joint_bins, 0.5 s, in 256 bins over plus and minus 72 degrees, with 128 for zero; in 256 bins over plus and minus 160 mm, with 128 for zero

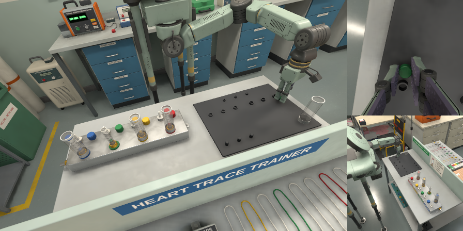R joints -88 107 96 90 73 84 -15, 630 382 36, 0 0 -100, 27 -96 0, 18. Torso joints 606. Base. Camera 1040 -175 521, -69 11 -71, 26 96 -11

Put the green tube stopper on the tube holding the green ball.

128 129 127 128 127 129 128 23 128 128 128 128
